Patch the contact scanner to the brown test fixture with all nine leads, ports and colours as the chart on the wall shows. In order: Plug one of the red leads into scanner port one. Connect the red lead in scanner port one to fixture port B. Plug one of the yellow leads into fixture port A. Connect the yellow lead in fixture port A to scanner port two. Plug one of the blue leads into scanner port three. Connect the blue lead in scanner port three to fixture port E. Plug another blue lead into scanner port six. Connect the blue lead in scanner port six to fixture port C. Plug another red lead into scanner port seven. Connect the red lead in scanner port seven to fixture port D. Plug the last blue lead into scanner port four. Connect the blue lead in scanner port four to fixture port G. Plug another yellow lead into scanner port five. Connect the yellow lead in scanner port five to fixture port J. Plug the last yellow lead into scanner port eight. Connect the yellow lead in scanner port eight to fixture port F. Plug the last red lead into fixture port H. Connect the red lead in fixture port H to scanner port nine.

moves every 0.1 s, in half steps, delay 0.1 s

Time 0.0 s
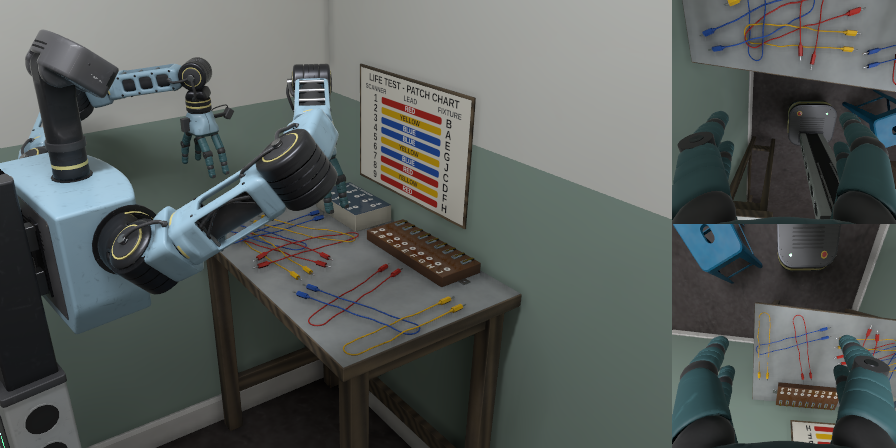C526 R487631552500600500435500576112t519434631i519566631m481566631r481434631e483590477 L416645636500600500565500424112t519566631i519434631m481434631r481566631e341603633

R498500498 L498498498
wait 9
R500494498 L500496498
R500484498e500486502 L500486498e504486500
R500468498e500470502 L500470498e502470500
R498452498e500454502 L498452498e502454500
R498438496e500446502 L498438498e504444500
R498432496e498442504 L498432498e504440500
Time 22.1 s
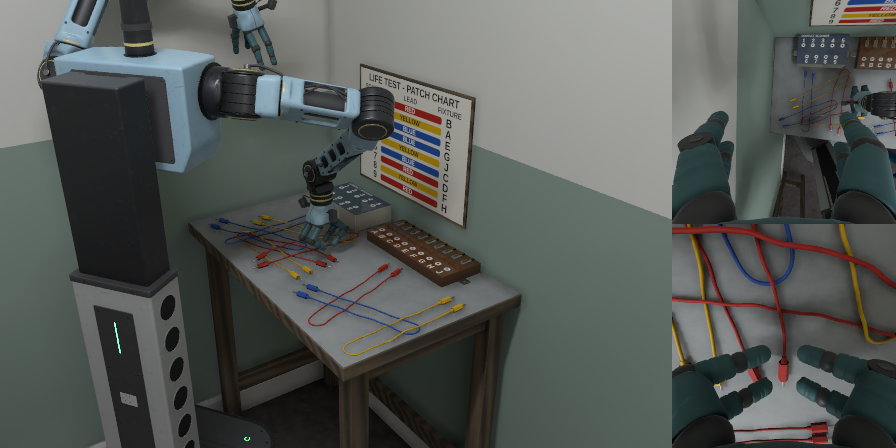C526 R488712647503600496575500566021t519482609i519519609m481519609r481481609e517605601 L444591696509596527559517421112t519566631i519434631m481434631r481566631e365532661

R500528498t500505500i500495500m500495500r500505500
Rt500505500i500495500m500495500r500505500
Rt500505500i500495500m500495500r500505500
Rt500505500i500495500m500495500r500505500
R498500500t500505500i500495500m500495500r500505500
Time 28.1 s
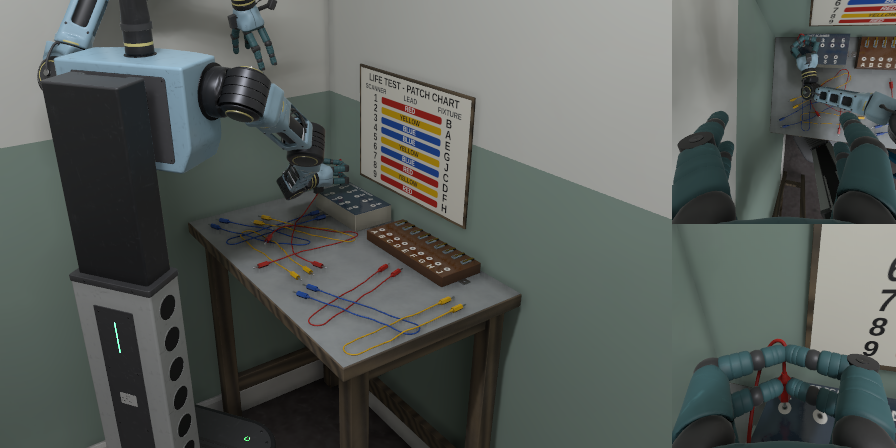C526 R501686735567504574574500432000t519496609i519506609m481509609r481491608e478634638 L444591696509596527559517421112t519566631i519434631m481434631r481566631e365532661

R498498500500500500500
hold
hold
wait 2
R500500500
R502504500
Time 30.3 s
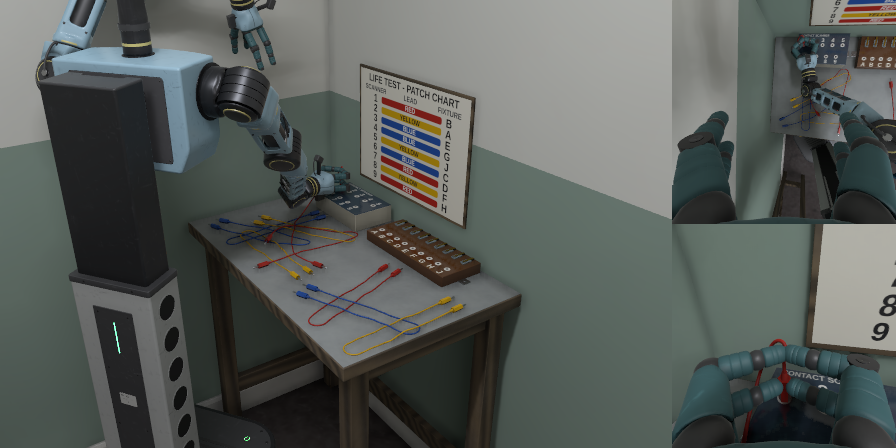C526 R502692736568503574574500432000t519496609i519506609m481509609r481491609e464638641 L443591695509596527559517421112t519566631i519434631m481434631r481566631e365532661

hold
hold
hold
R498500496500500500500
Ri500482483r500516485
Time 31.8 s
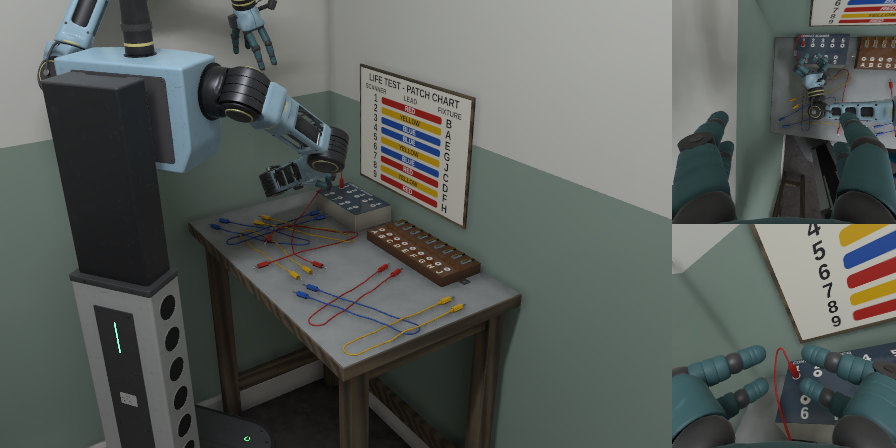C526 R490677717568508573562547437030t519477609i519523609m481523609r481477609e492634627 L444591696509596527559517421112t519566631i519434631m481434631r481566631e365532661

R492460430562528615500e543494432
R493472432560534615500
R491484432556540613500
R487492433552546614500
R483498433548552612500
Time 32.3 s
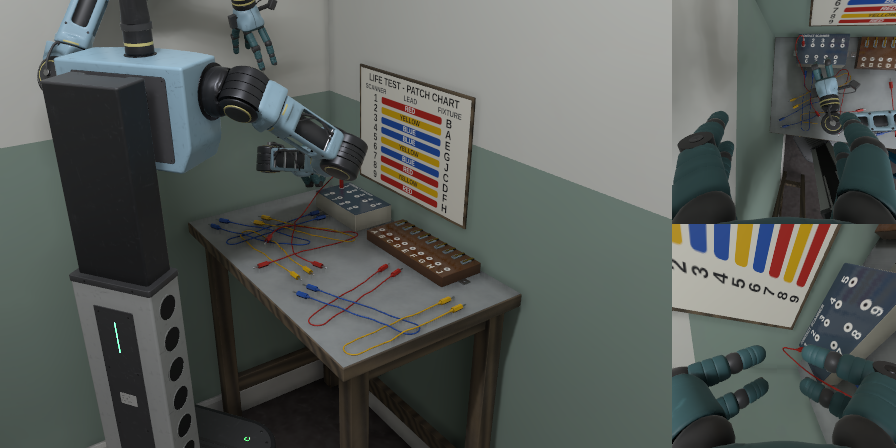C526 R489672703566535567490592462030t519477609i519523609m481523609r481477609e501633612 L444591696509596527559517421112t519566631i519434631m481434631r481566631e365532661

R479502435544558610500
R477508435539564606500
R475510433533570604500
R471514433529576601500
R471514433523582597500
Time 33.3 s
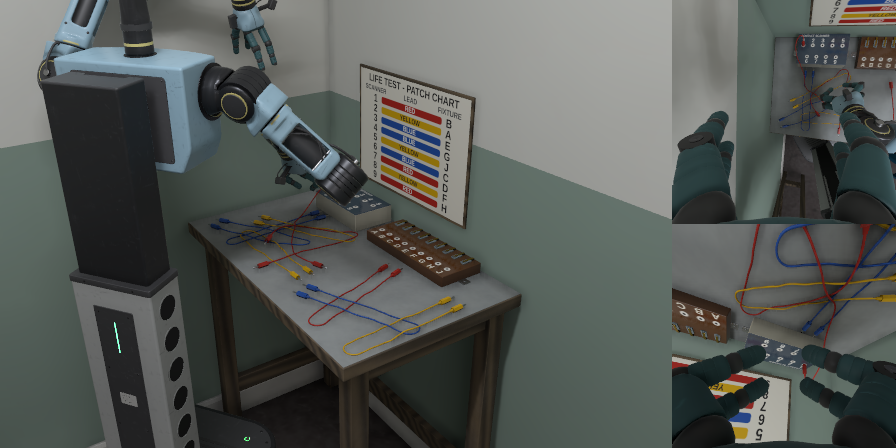C526 R479678676533587536421504561030t519477609i519523609m481523609r481477609e499639592 L444591696509596527559517421112t519566631i519434631m481434631r481566631e365532661

R474530419488604571500
R479538409483608565500
R485546401479612557500
R494558388478618545500
R502568380476620531500
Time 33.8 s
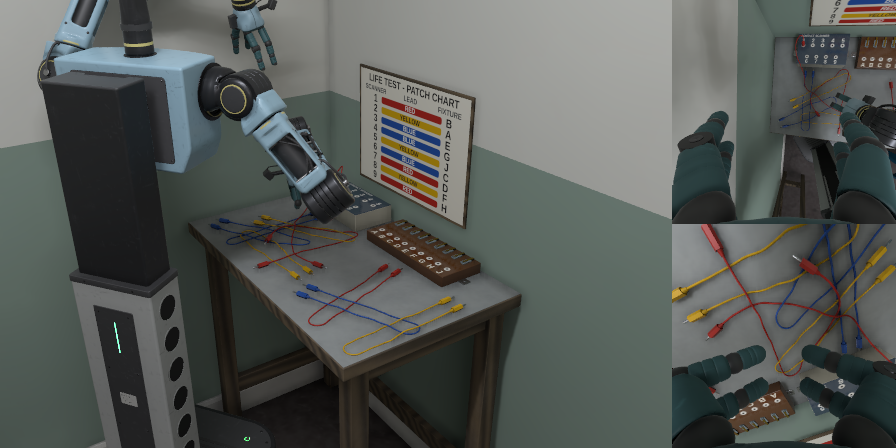C526 R474686658505599513486488598030t519477609i519523609m481523609r481477609e492644580 L444591696509596527559517421112t519566631i519434631m481434631r481566631e365532661

R512580385477616513500e429510409
R517586399480608499500
R516574429486582493500
R510556457492554490500
R505532482496528492500
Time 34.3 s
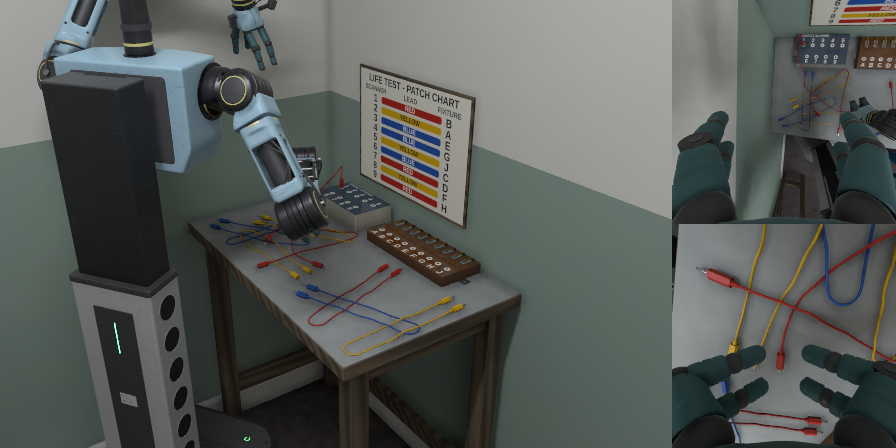C526 R477701638500600498556501583030t519477609i519523609m481523609r481477609e479647564 L444591696509596527559517421112t519566631i519434631m481434631r481566631e365532661

hold
R500504498
hold
hold
R500524500502504500500t500505500i500495500m500495500r500505500
R502550500502508500500
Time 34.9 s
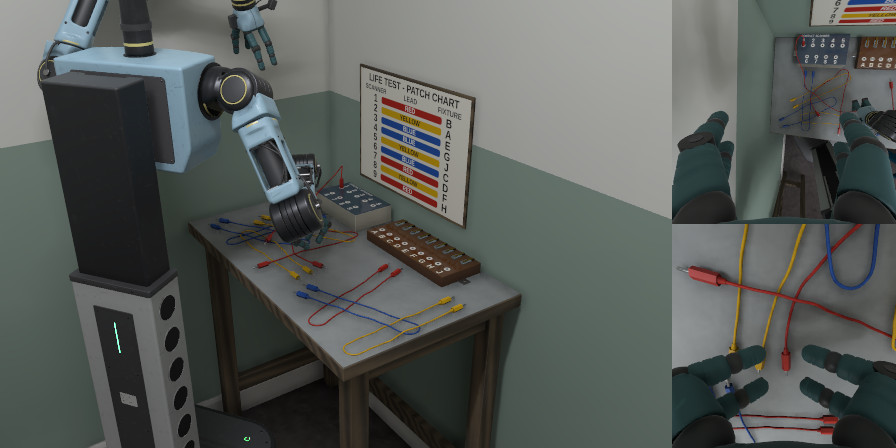C526 R477704637503600497563501578030t519477609i519523609m481523609r481477609e476647562 L444591696509596527559517421112t519566631i519434631m481434631r481566631e365532661

R504566500502510498500t500505500i500495500m500495500r500505500
R504564500502508498500t500505500i500495500m500495500r500505500
R502548500t500505500i500495500m500495500r500505500
R500532498t500505500i500495500m500495500r500505500
R500516498t500505500i500495500m500495500r500505500
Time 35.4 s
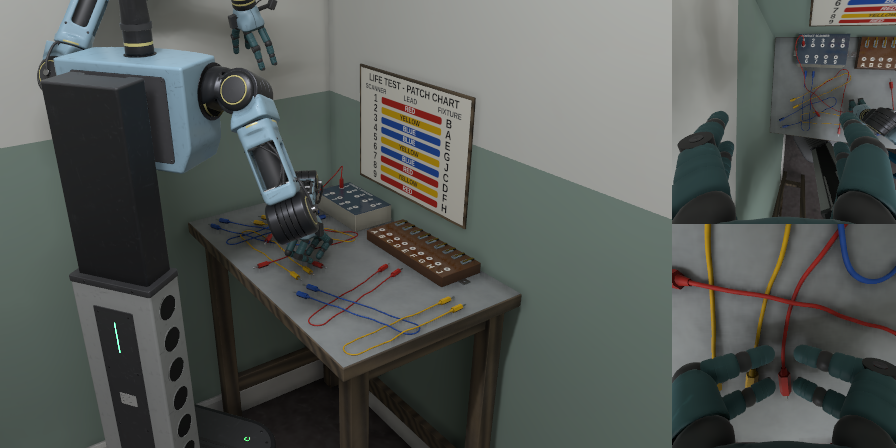C526 R478716637503600498567500574014t519485609i519515609m481515609r481485609e474649563 L444591696509596527559517421112t519566631i519434631m481434631r481566631e365532661

R498508498t500505500i500495500m500495500r500505500
Rt500505500i500495500m500495500r500505500
Rt500505500i500495500m500495500r500505500
Rt500505500i500495500m500501500r500499500
Rt500505500i500495500r500499500
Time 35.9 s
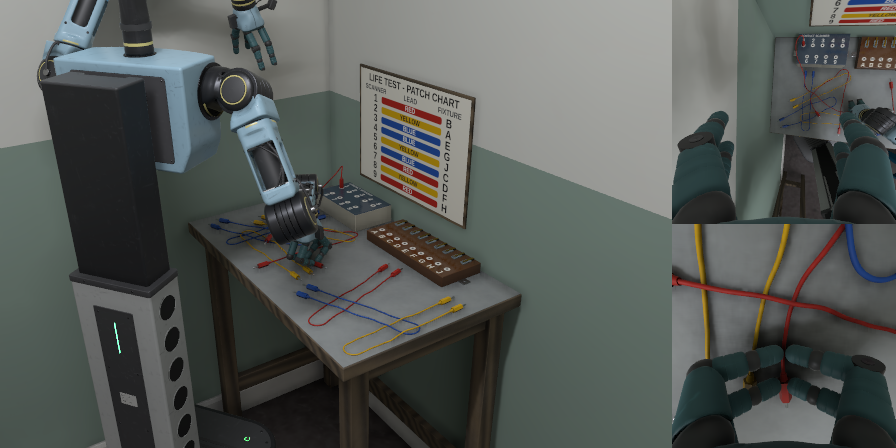C526 R478718637503600498567499574000t519493609i519509609m481510610r481490610e473649563 L444591696509596527559517421112t519566631i519434631m481434631r481566631e365532661

Rt500505500i500495500m500501499r500499499
Rt500506499i500494499
Ri500493498
Rt500502498i500497498m500499500r500501500
Rt500505495i500493494m500495497r500505497
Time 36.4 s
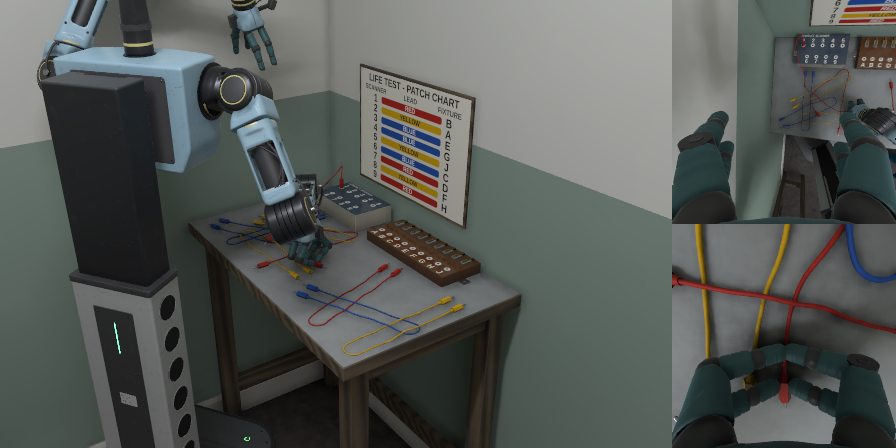C526 R478717637503600498567499574000t519495611i519507612m481512609r481488609e473649563 L444591696509596527559517421112t519566631i519434631m481434631r481566631e365532661

R498500500
R498490500t500505496
R498478500
R498462498
R498452498
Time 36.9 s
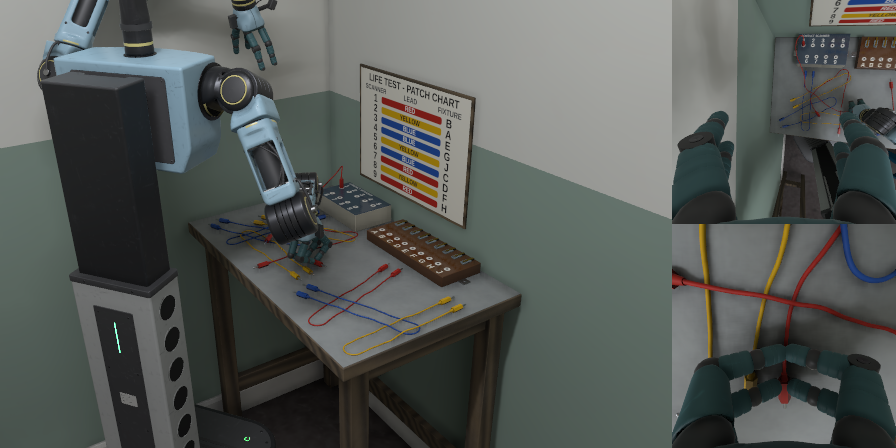C526 R478716637503600498567499574000t519495610i519507611m481510608r481490608e473649563 L444591696509596527559517421112t519566631i519434631m481434631r481566631e365532661

R498460498
hold
hold
hold
hold
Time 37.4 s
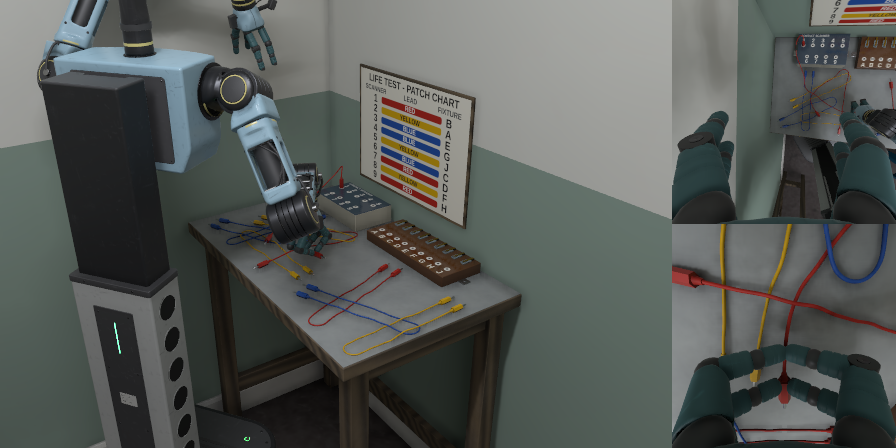C526 R479710637503600498567499574000t519495610i519507611m481510608r481490608e474648562 L444591696509596527559517421112t519566631i519434631m481434631r481566631e365532661

R500490502502502502500
R504478504506506504500
R517454513518516507500
R531434522531526512500
R550428532547538518500
R566432539561548519500
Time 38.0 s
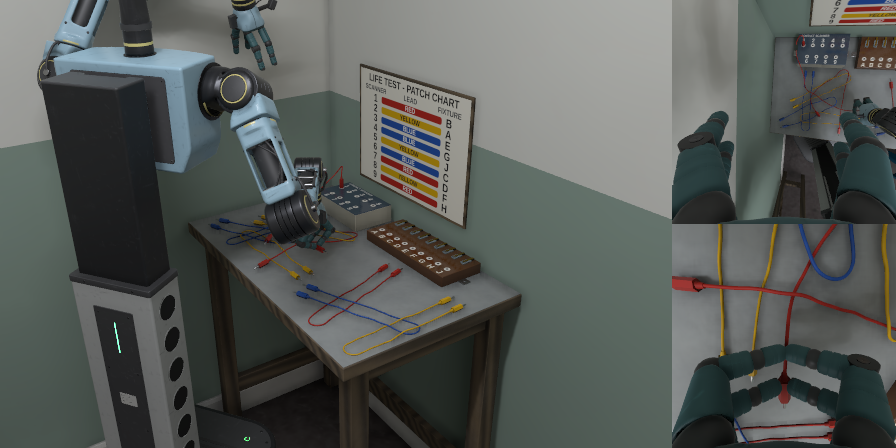C526 R481704639500600506572496569000t519495610i519507611m481510608r481490608e474647560 L444591696509596527559517421112t519566631i519434631m481434631r481566631e365532661

R574444542573550512500
R578452540578550502500
R576460534580548492500
R572464530579548484500i500492495m500496498r500504498
R567468525577548478500t500505496i500492494m500495497
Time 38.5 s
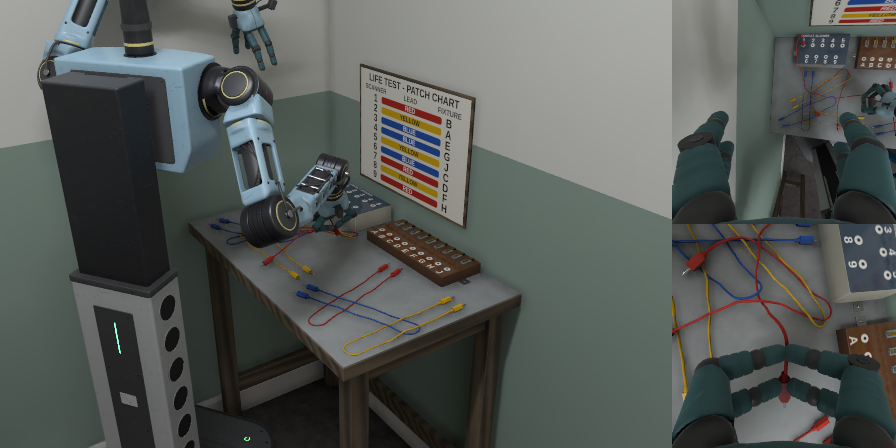C526 R495693649500586551591478536000t519495610i519507611m481510608r481490608e461645552 L444591696509596527559517421112t519566631i519434631m481434631r481566631e365532661

R565472521575552476500t500506496i500491494r500505497
R563476519573556476500t500506495i500490493m500494496r500506496
R561480517571560480500t500507495
R561488519572564488500t500507494i500489492m500493495r500507495
R563494519572568496500
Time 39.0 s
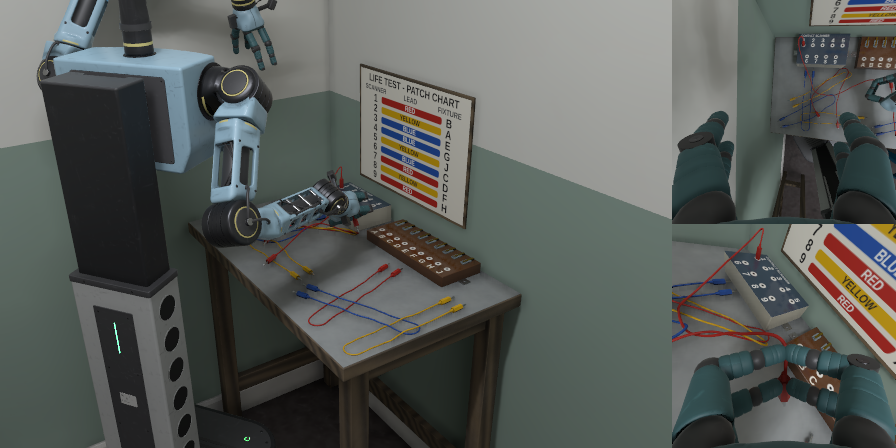C526 R509687655533549581591460487000t519496610i519507611m481510608r481491608e443646552 L444591696509596527559517421112t519566631i519434631m481434631r481566631e365532661

R569508523572572504500t500508494i500488491m500492495r500508495
R578518528573572508500i500488490m500492494r500508494
R584532534567566511500t500508493m500491493
R584540538557556511500t500509493i500487489r500509493
R566536533541540510500i500486489m500490493r500510493
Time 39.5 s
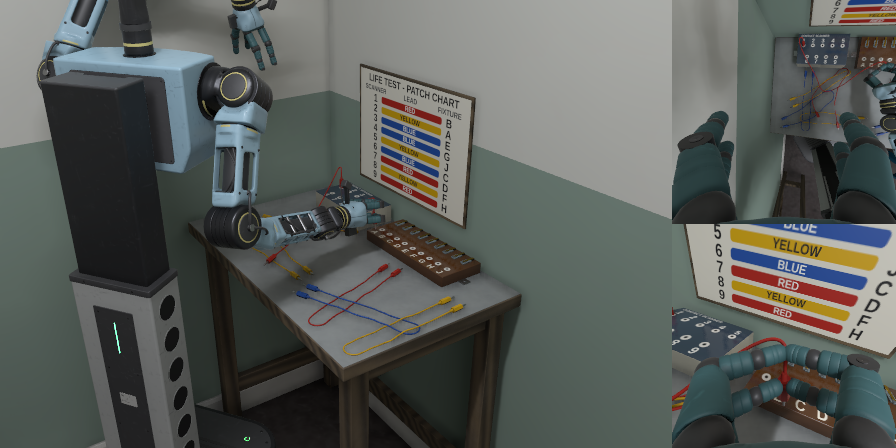C526 R525687660570512571572482433000t519496610i519507610m481509608r481491608e444653563 L444591696509596527559517421112t519566631i519434631m481434631r481566631e365532661

R543526524524524509500t500509492i500486488m500490492r500510492
R521514513512512505500t500510492i500485488m500489492r500511492
Ri500485487m500489491r500511491
Rt500510491i500484486m500488490r500512490
hold
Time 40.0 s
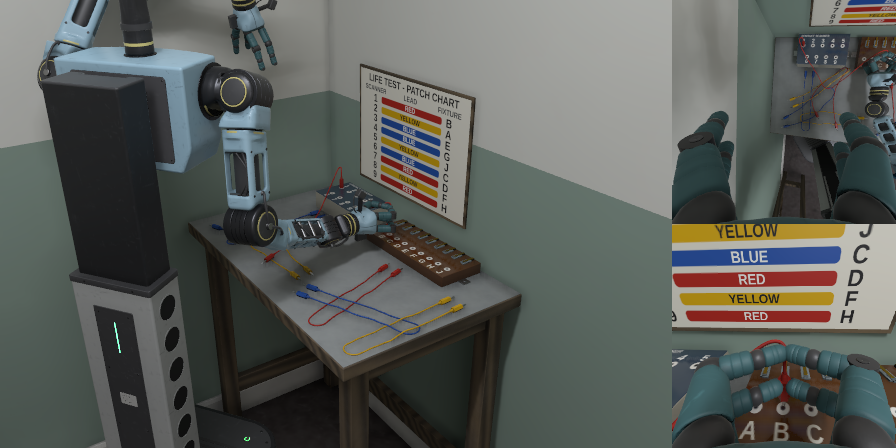C526 R534693665581503559559500419000t519496610i519507610m481509608r481491608e450658575 L444591696509596527559517421112t519566631i519434631m481434631r481566631e365532661

Rt500511490i500483485m500487489r500513489
hold
R498500500i500483484m500486488r500514488
R498504502t500512489i500482483
R498508502m500485487r500515487
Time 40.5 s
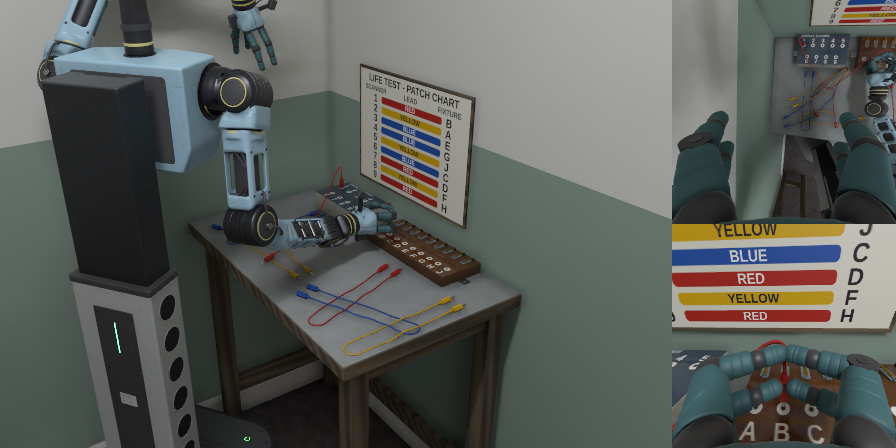C526 R534693665581504558558500419000t519496610i519507610m481509608r481491608e450658576 L444591696509596527559517421112t519566631i519434631m481434631r481566631e365532661

R498510502i500481482m500484486
R498512500r500516486
R498512500t500513488i500481481m500484485r500516485
R498514498
R498514498
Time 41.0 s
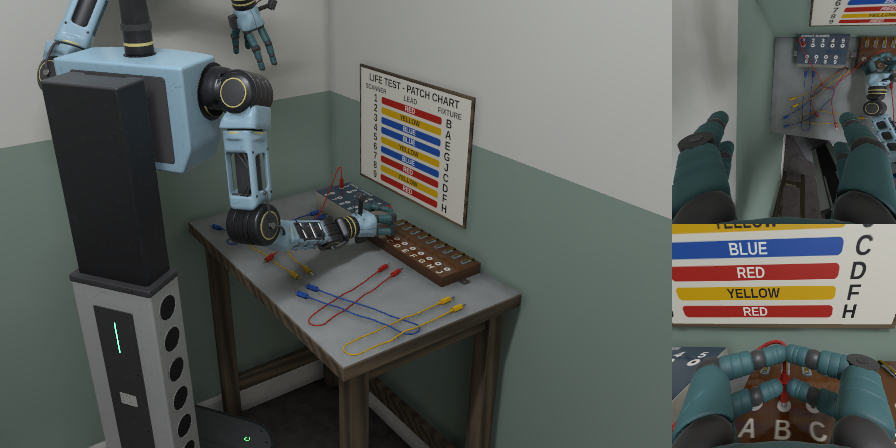C526 R535695665581504558558500419000t519496610i519506610m481509608r481491608e452658576 L444591696509596527559517421112t519566631i519434631m481434631r481566631e365532661

R496516496
R498518498
R498518498
R496520498
R496522498
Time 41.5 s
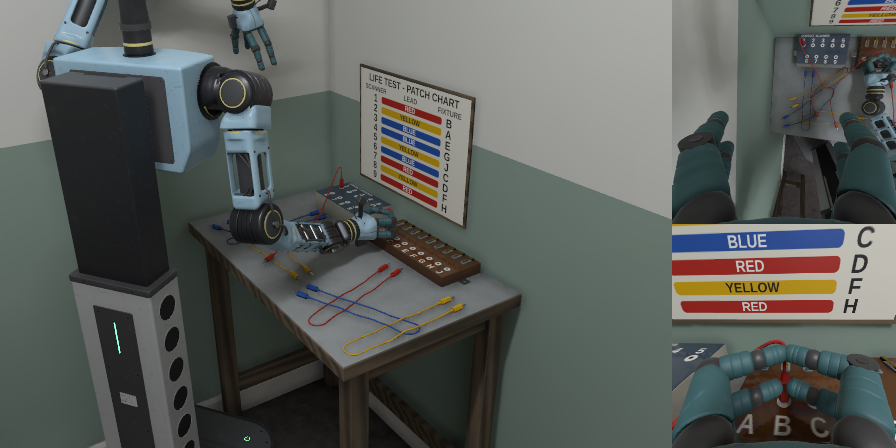C526 R535697665581503558558500419000t519496610i519506610m481509608r481491608e454658577 L444591696509596527559517421112t519566631i519434631m481434631r481566631e365532661

R496524496
R500500500500500500500
R498492498500500500500
hold
hold
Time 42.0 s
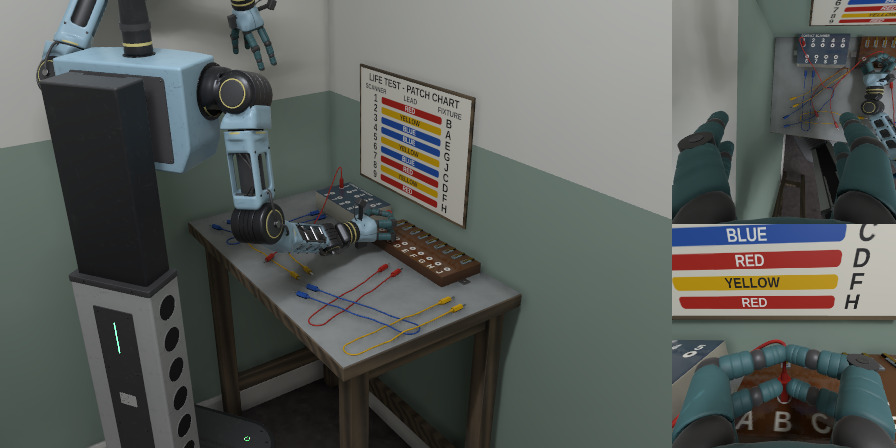C526 R535699665581503558558500419000t519496610i519506610m481509608r481491608e454658578 L444592696509596527559517421112t519566631i519434631m481434631r481566631e365533661

hold
hold
hold
hold
hold
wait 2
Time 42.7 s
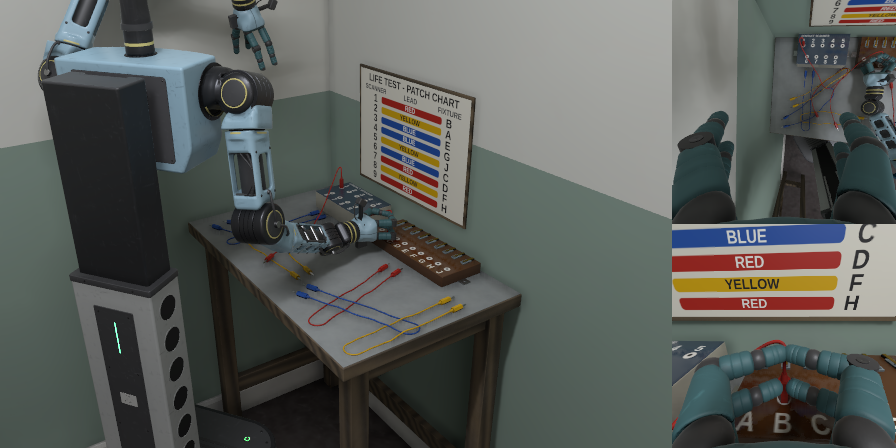C526 R535698665581503558558500419000t519496610i519506610m481509608r481491608e454658577 L444591696509596527559517421112t519566631i519434631m481434631r481566631e365532661

R498496498
hold
hold
R490494493498500500500
R479490487496500500500t500509490i500485485m500487488r500512488
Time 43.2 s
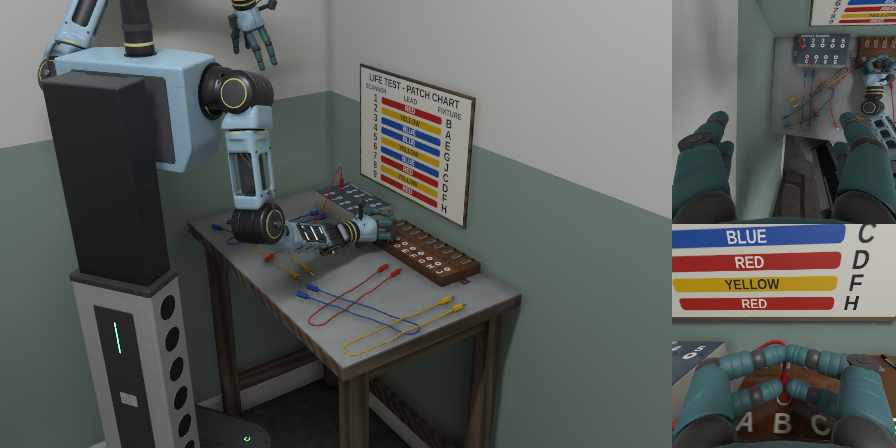C526 R535698665581503558558500419000t519496610i519506610m481509608r481491608e454658577 L444591696509596527559517421112t519566631i519434631m481434631r481566631e365532661

R459478472492500498500t500496497i500499494m500499496r500501496
R438462455490498493500t500485499i500513499m500510500r500489500
R421430434481498485500t500482501i500517500m500515502r500485502
R426406424473498473500
R456392420450494458500
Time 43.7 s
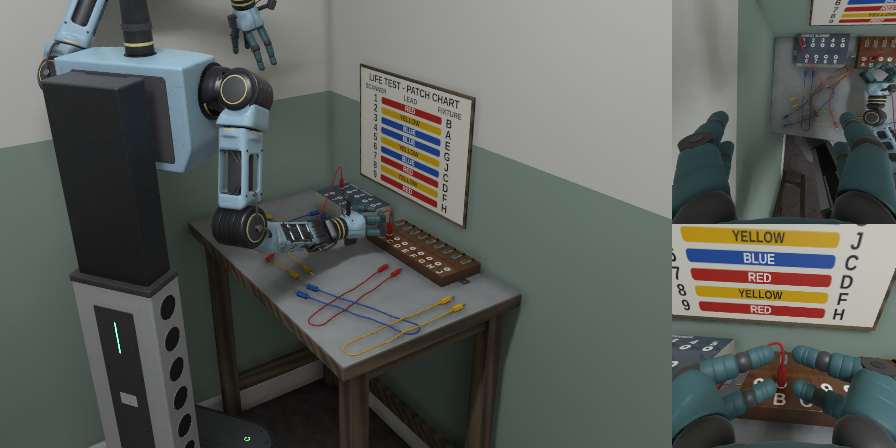C526 R525691658581503559559492420020t519481609i519517609m481517608r481482608e445656570 L443591696509596527559517421112t519566631i519434631m481434631r481566631e364532661

R488390421429488444500
R514408429408482433500
R529432434394480427500
R537456440386478428500
R543474442382480432500
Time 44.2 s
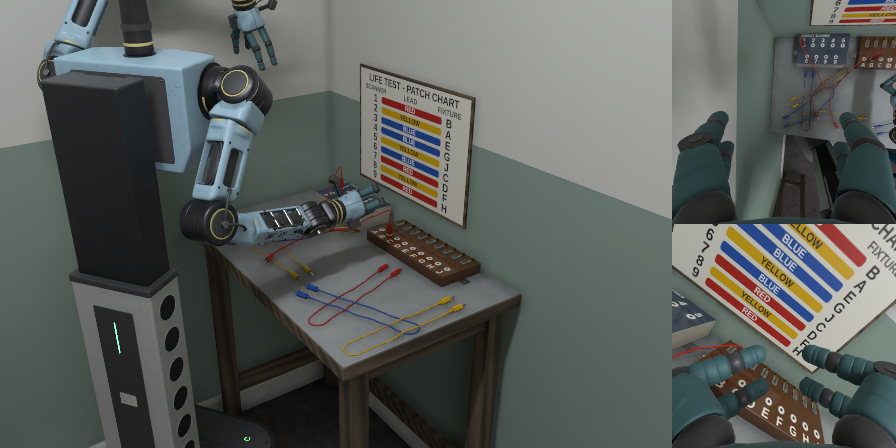C526 R525673644576506564550431447030t519477610i519523609m481523609r481477609e432647557 L444592696509596527559517421112t519566631i519434631m481434631r481566631e365532661

R547486442381480438500
R549496437381482444500
R553502431380484454500
R554504427382486462500
R556506421382490472500
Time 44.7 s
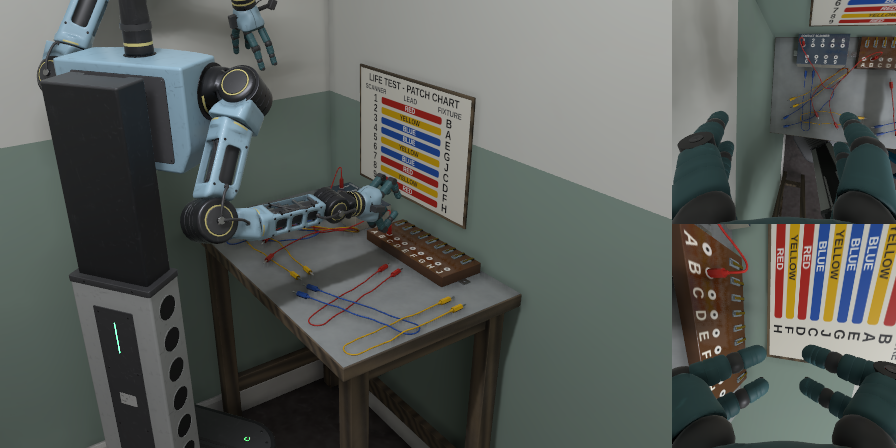C526 R535672632573529561515405527030t519477610i519523609m481523609r481477609e433645553 L444591696509596527559517421112t519566631i519434631m481434631r481566631e365532661

R556506415385492482500
R557506409387494492500
R555506403390496502500
R553510399395494513500
R551512397397492523500
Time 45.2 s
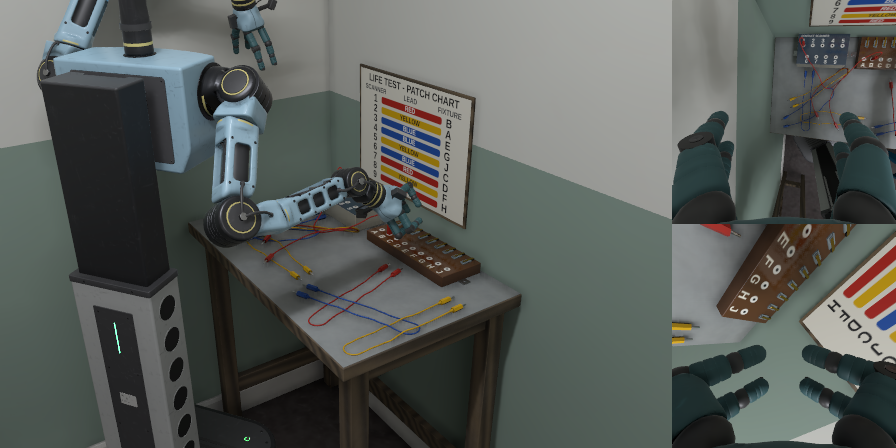C526 R547675614574559531502451587030t519477610i519523609m481523609r481477609e445643548 L444591696509596527559517421112t519566631i519434631m481434631r481566631e365532661

R547516393404486535500
R543522394410480547500
R539534396423472560500e620440492
R535546398437462569500e603458511
R529564406458452576500e585468520
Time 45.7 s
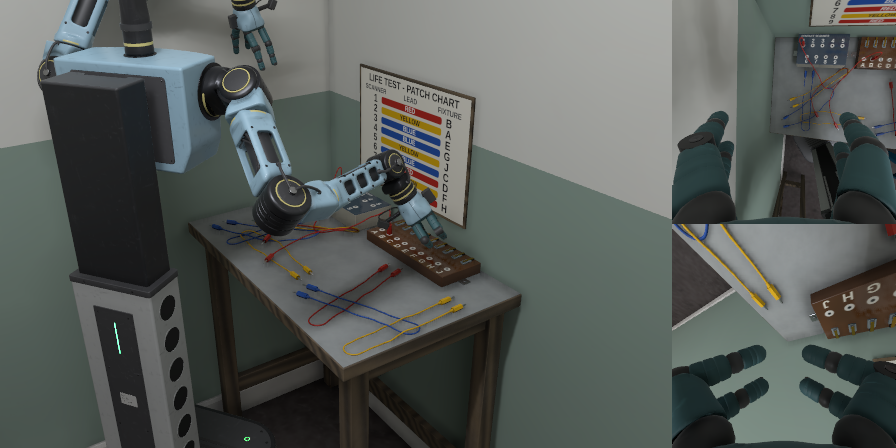C526 R556680592553585493492513599030t519477610i519523609m481523609r481477609e471632541 L444591696509596527559517421112t519566631i519434631m481434631r481566631e365532661

R522578415478446577500
R514590429499444568500
R505592444515446555500
R500578462520458537500
R497556478517472519500
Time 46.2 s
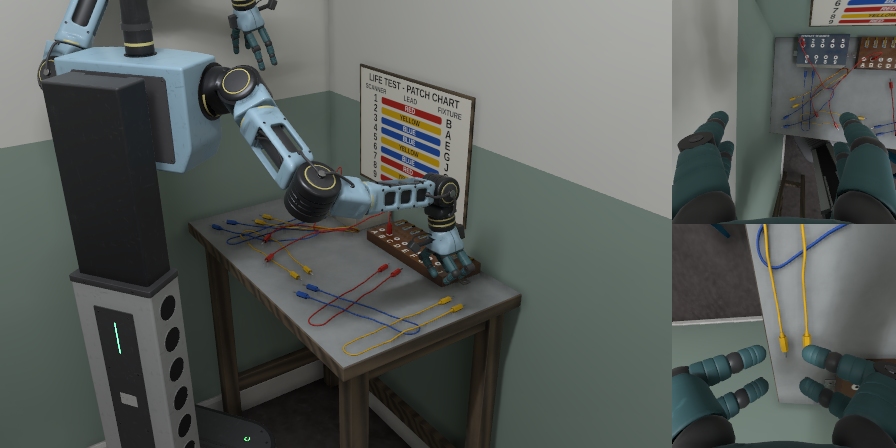C526 R559698577511599496451509586030t519477610i519523609m481523609r481477609e485627546 L444591696509596527559517421112t519566631i519434631m481434631r481566631e364532661

R495530490510486507500
hold
R496502498502498500500
hold
hold
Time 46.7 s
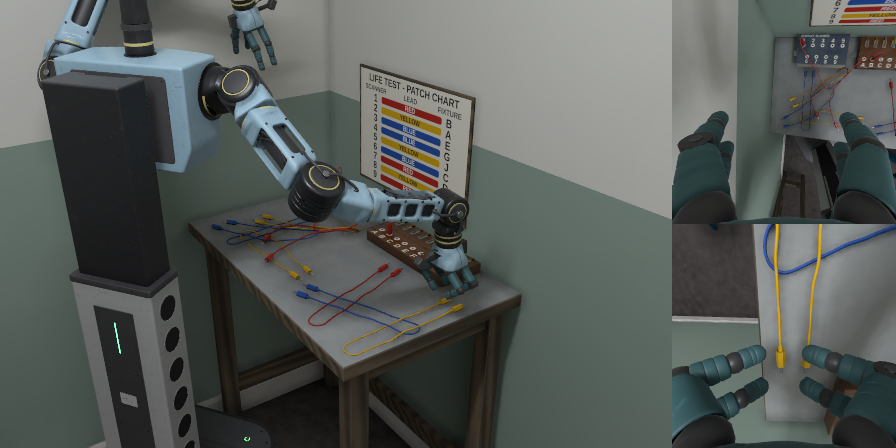C526 R559704575505600503443500582030t519477610i519523609m481523609r481477609e487628548 L444591696509596527559517421112t519566631i519434631m481434631r481566631e364532661

hold
R500526498t500505500i500495500m500495500r500505500
R502554496
R502570494t500506500i500495500m500495500r500505500
R504568494t500506500i500495500m500495500r500505500
R502552496t500505500i500495500m500495500r500505500
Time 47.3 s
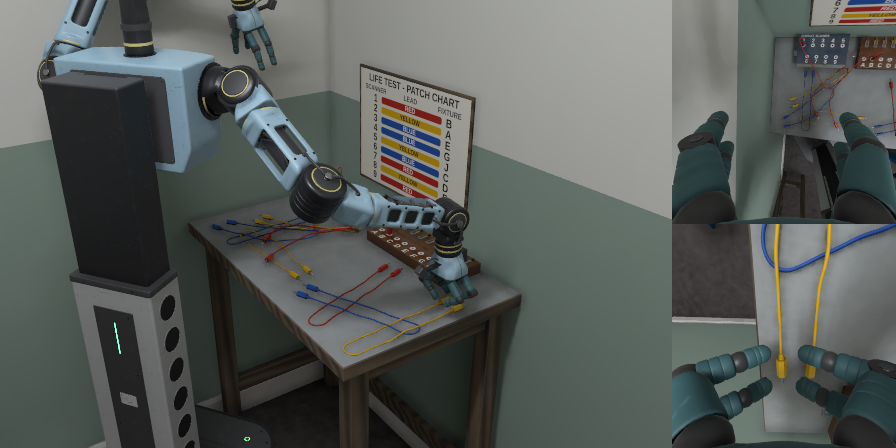C526 R559710575504600503443500582021t519482610i519519609m481519609r481481609e488630550 L444591696509596527559517421112t519566631i519434631m481434631r481566631e364532661

R500534496t500506500i500495500m500495500r500505500
R496518498t500506500i500495500m500495500r500505500
Rt500505500i500495500m500495500r500505500
Rt500506500i500495500m500495500r500505500
Rt500506500i500495500m500499500r500501500
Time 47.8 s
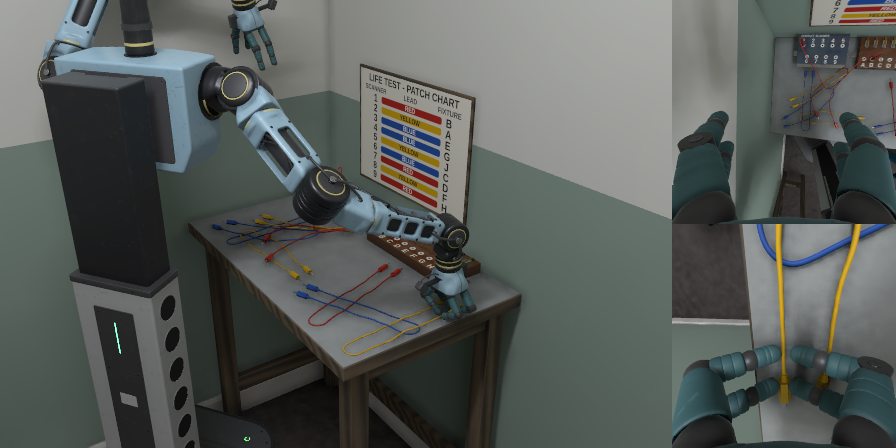C526 R560718574505600503442500582006t519491610i519512609m481512609r481488609e489632554 L444591696509596527559517421112t519566631i519434631m481434631r481566631e364532661

Rt500506499i500495500m500501499r500500499
Rt500506499i500495500m500501499
Ri500494499
Rt500503497i500496497m500496498r500504498
Rt500504496i500494495m500494497r500505497
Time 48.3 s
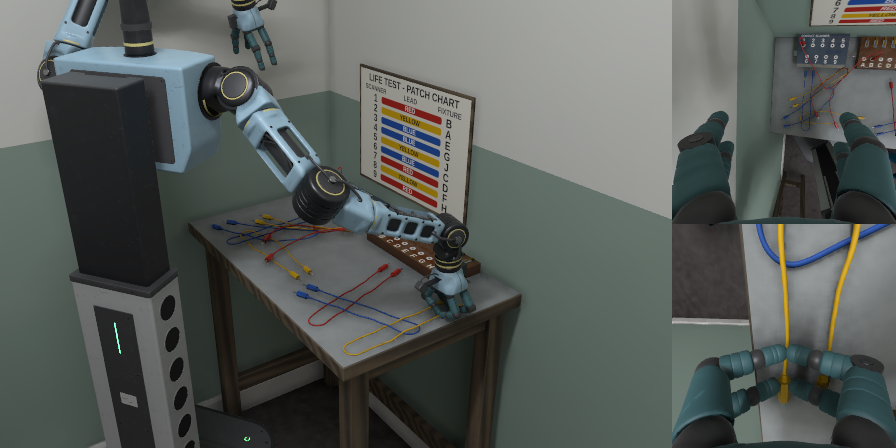C526 R560718574505600503443500582000t519496611i519509611m481512609r481488609e489632554 L444591696509596527559517421112t519566631i519434631m481434631r481566631e365532661

hold
Rm500496498
hold
R498490500
R498478500
R498462500
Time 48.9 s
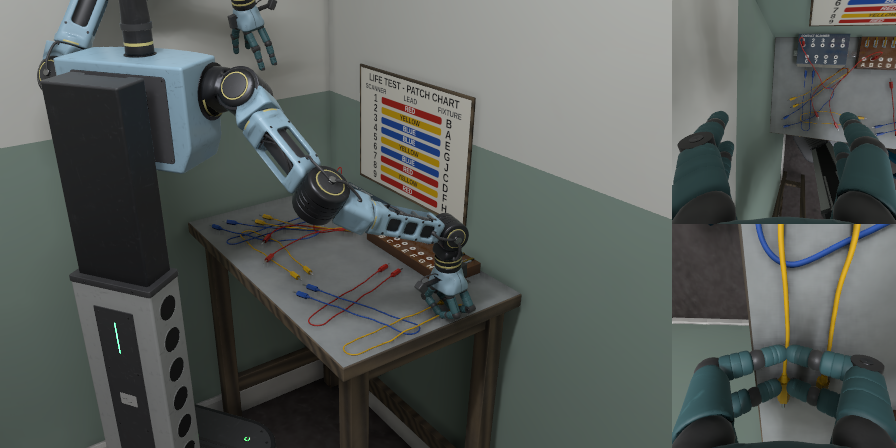C526 R560718574505600503443500582000t519496610i519509610m481510608r481490608e489632554 L444591696509596527559517421112t519566631i519434631m481434631r481566631e365532661

R498452498
R498460498
hold
hold
hold
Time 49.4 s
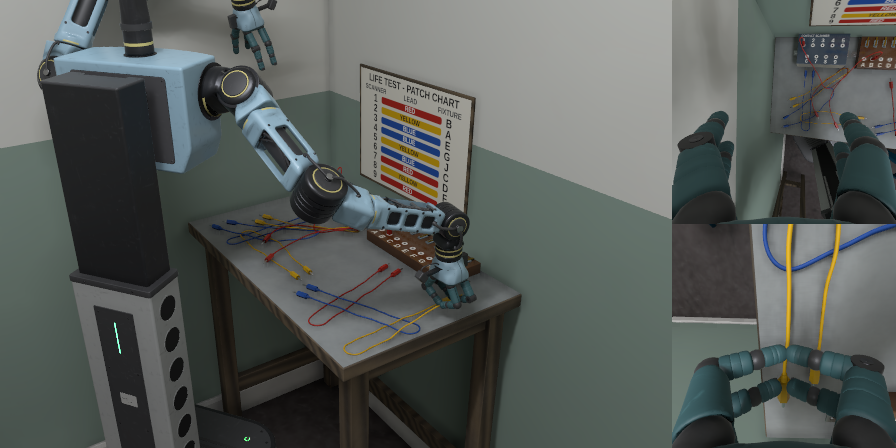C526 R560711574505600503443500582000t519496610i519509610m481510608r481490608e488630551 L444591696509596527559517421112t519566631i519434631m481434631r481566631e364532661

hold
hold
R498514500
R498530500
R498538500
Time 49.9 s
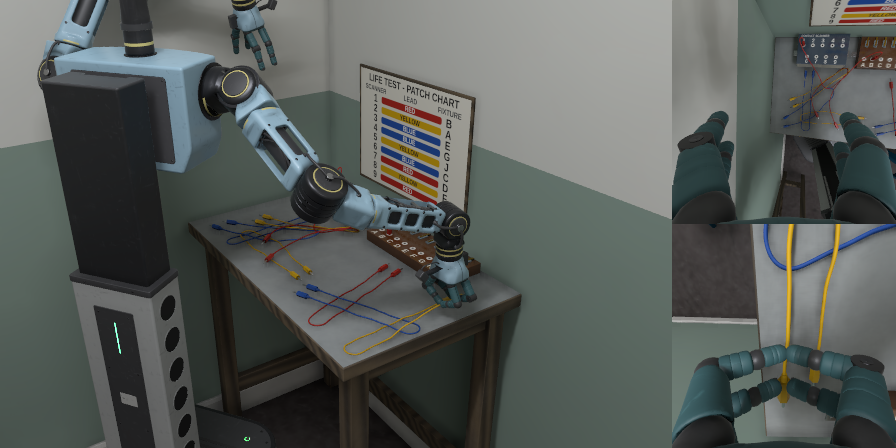C526 R560711574505600503443500582000t519496610i519509610m481510608r481490608e488630551 L444591696509596527559517421112t519566631i519434631m481434631r481566631e364532661

R498534498
R496520498
hold
hold
hold
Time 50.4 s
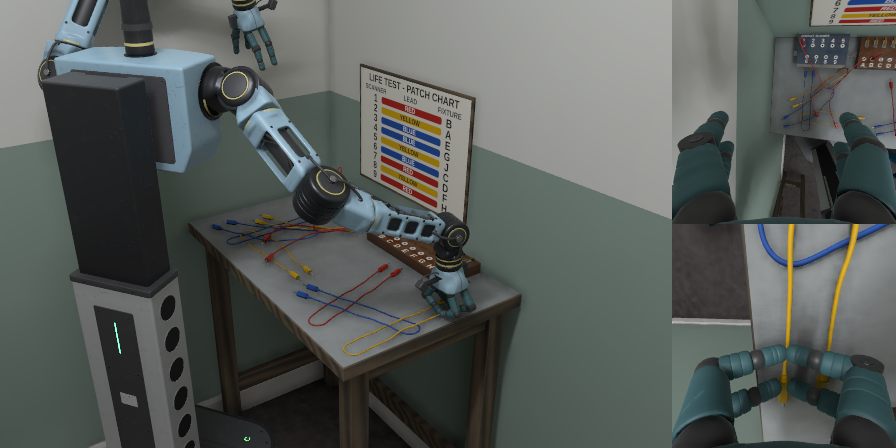C526 R560717574505600503443500582000t519496610i519509610m481510608r481490608e489632554 L444591696509596527559517421112t519566631i519434631m481434631r481566631e364532661

hold
hold
Rt500502498i500496497m500498499r500502499
Rt500494499i500503499m500504500r500496500
Rt500485499i500511499m500511500r500489500
Ri500514500m500512501r500488501
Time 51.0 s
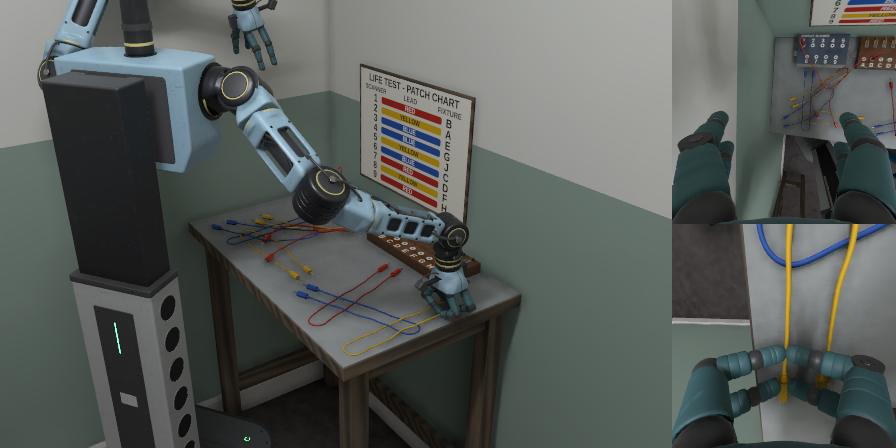C526 R560717574505600503443500582001t519493609i519510609m481512609r481488608e489632554 L444591696509596527559517421112t519566631i519434631m481434631r481566631e364532661

Rt500486500i500512500
Rt500493500m500505500
hold
Ri500501500
Rr500499500
hold
R498496500
R498492500
